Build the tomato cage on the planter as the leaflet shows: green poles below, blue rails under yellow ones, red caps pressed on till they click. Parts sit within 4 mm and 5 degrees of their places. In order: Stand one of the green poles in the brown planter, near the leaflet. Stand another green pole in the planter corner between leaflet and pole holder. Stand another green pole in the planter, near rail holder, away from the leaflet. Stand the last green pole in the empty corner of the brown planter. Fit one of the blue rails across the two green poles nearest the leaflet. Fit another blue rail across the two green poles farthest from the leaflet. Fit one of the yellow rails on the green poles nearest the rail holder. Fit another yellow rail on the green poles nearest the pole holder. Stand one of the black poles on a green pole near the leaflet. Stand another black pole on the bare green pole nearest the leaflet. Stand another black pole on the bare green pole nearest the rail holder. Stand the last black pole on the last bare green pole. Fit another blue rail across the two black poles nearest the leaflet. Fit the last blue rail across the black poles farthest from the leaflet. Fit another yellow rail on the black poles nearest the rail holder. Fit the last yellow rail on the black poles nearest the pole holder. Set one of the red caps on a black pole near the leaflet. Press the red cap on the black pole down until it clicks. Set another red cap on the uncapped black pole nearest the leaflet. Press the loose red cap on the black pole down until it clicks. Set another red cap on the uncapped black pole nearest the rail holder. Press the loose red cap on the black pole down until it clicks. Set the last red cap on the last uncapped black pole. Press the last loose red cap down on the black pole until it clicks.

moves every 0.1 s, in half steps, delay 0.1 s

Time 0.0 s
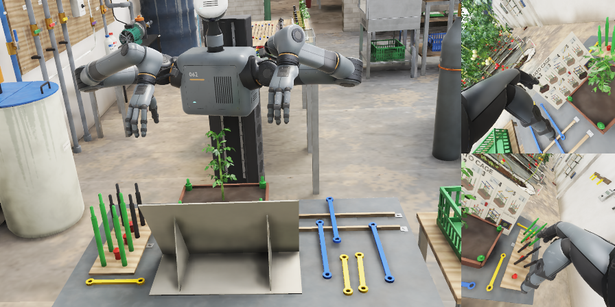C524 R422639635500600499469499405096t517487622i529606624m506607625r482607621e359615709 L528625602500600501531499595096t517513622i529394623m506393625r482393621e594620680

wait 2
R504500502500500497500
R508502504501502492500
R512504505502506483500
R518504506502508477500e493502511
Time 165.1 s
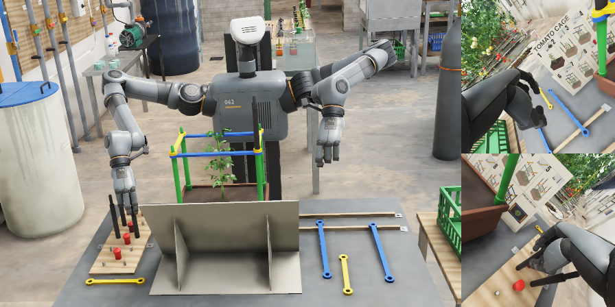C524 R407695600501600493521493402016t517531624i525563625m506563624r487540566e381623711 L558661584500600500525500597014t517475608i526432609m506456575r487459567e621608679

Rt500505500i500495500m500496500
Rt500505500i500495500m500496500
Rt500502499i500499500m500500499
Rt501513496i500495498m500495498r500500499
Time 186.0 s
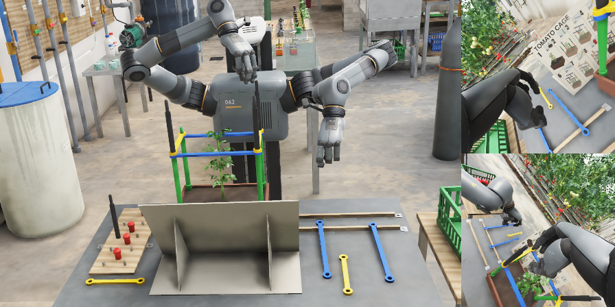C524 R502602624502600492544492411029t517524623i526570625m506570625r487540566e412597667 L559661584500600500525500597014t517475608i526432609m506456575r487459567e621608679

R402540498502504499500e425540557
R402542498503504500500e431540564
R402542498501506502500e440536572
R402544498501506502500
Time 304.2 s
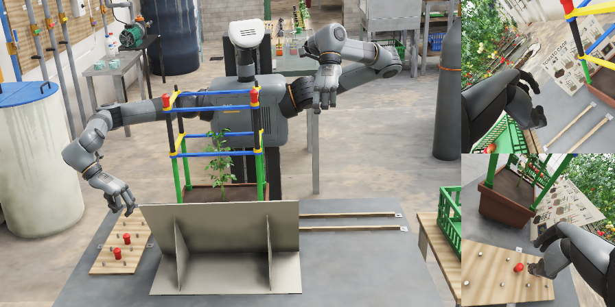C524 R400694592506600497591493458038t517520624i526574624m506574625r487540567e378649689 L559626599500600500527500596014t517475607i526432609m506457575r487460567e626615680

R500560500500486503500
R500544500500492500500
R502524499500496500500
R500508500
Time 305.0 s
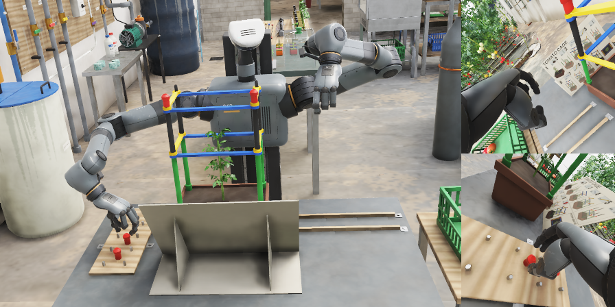C524 R400709592505600497595494468038t517520624i526574624m506574625r487540567e379657686 L559626599500600500527500596014t517475607i526432609m506457575r487460567e626615680

R501538502t500507500i500496500m500494500
R501534502
R500518500t500505500i500496500m500494500
Rt500504500i500496500m500494500
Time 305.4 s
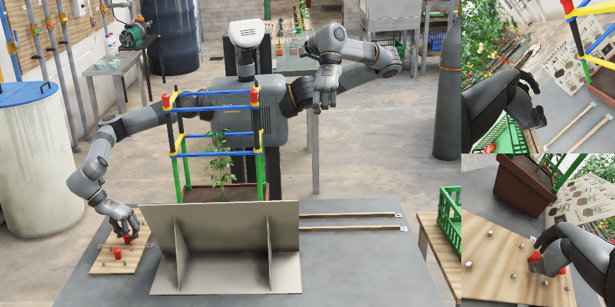C524 R400715592505600497595494468028t517525624i526570624m506569625r487540567e380659686 L559626599500600500527500596014t517475607i526432609m506457575r487460567e626615680

Rt500504500i500496500m500494500
R500500500t500504500i500496500m500494500
Rt500500499i500496500m500499499
Ri500496500m500500499
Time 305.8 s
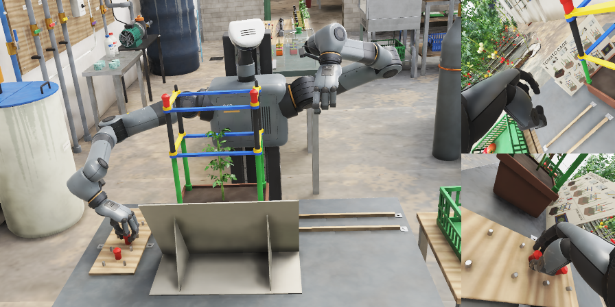C524 R400715592505600497595494468020t517529624i525566624m506564625r487540567e380660686 L559626599500600500527500596014t517475607i526432609m506457575r487460567e626615680

Ri500496500
Ri500496500
Rt500505499i500499499m500497499
R500494500t501514497i500496498m500494498r500500497
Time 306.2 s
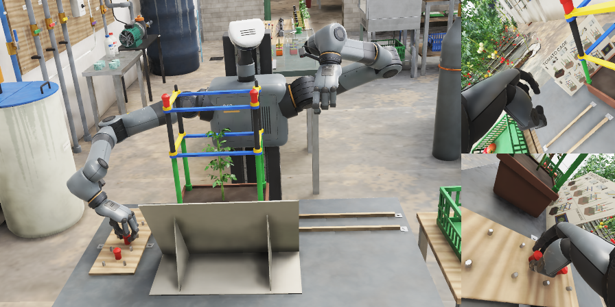C524 R400716592505600497595494468019t517527623i525562625m506564625r487540567e380660686 L559626599500600500527500596014t517475607i526432609m506457575r487460567e626615680

R500488500t502519495i499493498m500492497
R500482500t502517495i499492498m500492497r500500497
R502480499i499491497m500491496r500500497
Rr500500497
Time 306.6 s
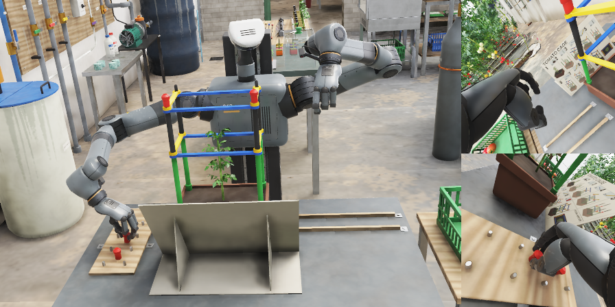C524 R400713592505600497595494468016t517531623i525562625m506563624r487540564e379659686 L559626599500600500527500596014t517475607i526432609m506457575r487460567e626615680

R500496500r500500497
Rm500491497r500500497
hold
R500498500r500501497
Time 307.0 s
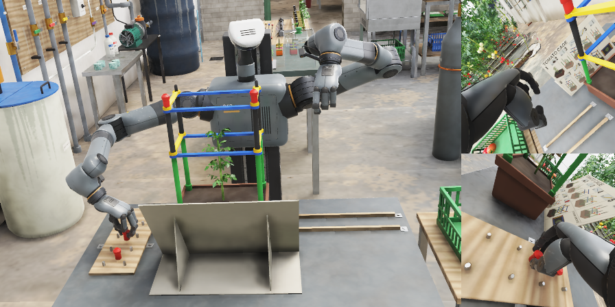C524 R400712592505600497595494468015t517531623i525562624m506563624r487540560e379658686 L559626599500600500527500596014t517475607i526432609m506457575r487460567e626615680

R500482500500502500500
R500460500500504500500e495476507
R501438502500506500500r500501499e494466508
R500424500500508500500e494460508
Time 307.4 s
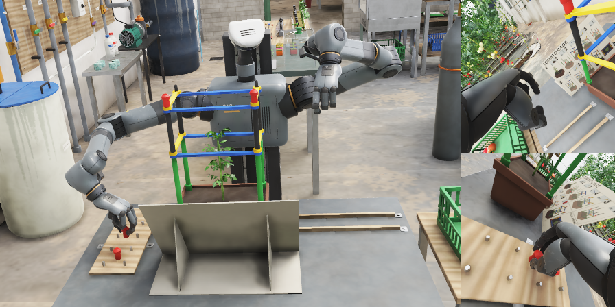C524 R400708592505600497594494467015t517530623i525562624m506562624r487541557e379656686 L559626599500600500527500596014t517475607i526432609m506457575r487460567e626615680

R500410500500508500500
R500398500502510499500
R500394500502510499500
R500394500502510499500
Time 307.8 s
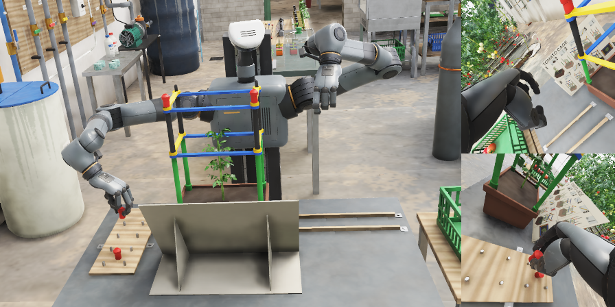C524 R400688592505600497592494461015t517530623i525562624m506562624r487542557e378647688 L559626599500600500527500596014t517475607i526432609m506457575r487460567e626615680

R499394498500512497500
R499396498500512500500e502464493
R500396500500510500500e504468492
R500394500502510499500e506472485
